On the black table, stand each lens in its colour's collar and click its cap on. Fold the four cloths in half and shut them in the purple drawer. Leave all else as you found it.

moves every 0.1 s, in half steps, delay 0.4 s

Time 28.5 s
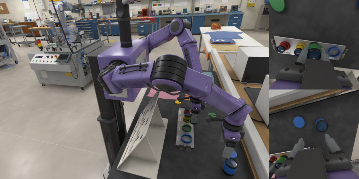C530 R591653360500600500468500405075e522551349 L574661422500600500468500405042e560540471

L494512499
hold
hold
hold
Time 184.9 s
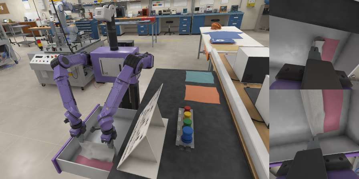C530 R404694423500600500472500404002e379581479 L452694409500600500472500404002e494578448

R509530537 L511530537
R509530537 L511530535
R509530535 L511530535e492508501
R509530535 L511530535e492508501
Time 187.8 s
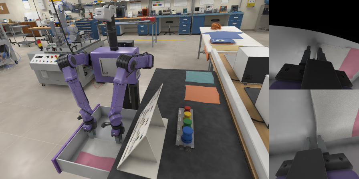C530 R411711449500600499472500404026e391580477 L460711435500600500472500404026e484578452

R504380512 L504380512e554406539
R503374508 L501374510e561408544
R503370508 L501370508e567412547
R503370508 L501370508e570418551
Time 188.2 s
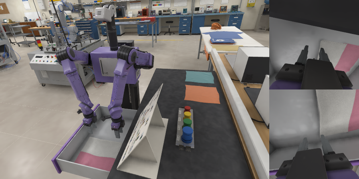C530 R412699453500600500472500404050e390570481 L461698439500600500472500404050e486567456

R501370506 L501370506e572426555
R501372504 L501372504e570434555
R500374502 L500374502e568444555
R502376502 L500378502e564450554
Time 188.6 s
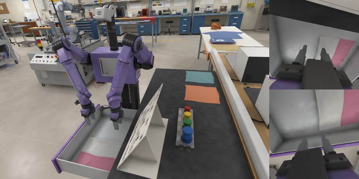C530 R413680454500600500472500404050e384556490 L462679440500600500472500404050e494553463

R500378500 L500378500e562458554
R502378500 L500380500e558464553
R500386500 L500384500e551470549
R500414500 L500414500
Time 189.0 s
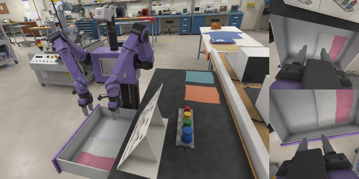C530 R413660455500600500472500404050e378546501 L462660441500600500472500404050e505542471

hold
hold
hold
hold
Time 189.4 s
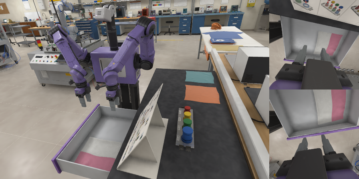C530 R413642455500600500472500404050e374541512 L462642441500600500472500404050e514536479

hold
B499500500
B491500500
B476500500
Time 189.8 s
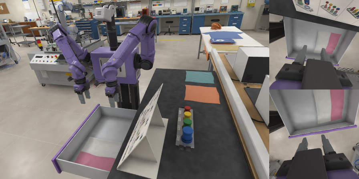C530 R413638455500600500472500404050e373539515 L462638441500600500472500404050e517535482

B460500500
R504494512 L504494512 B450500500
B449500500
B456500501
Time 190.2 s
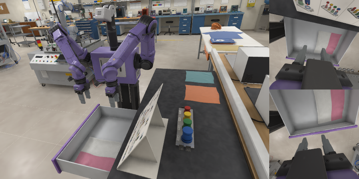C530 R413638456501600501472501404050e374539516 L462638442500600501472501404050e517535483

B470500501
B487500501
B498500504
B502500510
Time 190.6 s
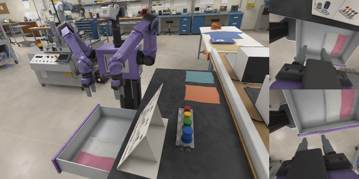C530 R419637477500600500472500404050e379539533 L468637463500600500472500404050e522535500

B501500518
B500500526
B499500534
B500500541
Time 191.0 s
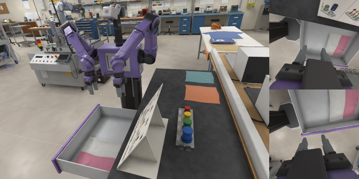C530 R421638481500600500472500404050e381539541 L470638467500600500473500404050e524534508

R502500498 L502500498 B500500547
B500500553
L502500500 B500500559
B500500565
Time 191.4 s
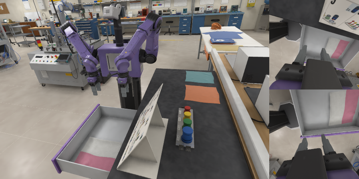C530 R428638478500600500480500402050e383539535 L478638468500600500481500402050e529535512

R502500502 B500500570
L502500502 B500500574
B500500578
R502500500498498500500 B500500581
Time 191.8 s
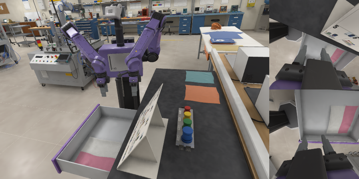C530 R444638472500600500496500400050e390539522 L495638470500600500496500400050e537535521

B500500584
B500500586
R500500500500500500500 B500500588
B500500589
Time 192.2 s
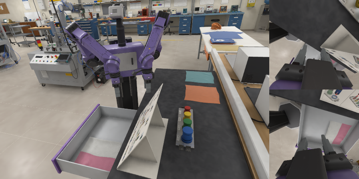C530 R466638469500600501517501402050e403539507 L516638478500600500518500402050e547534537

B500500590
B500500589
B500500588
B500500586
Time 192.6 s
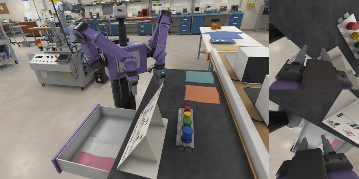C530 R492638472500600500542500409050e421539493 L538638493500600500541500409050e553534557

B500500584
B500500581
B500500578
B500500574
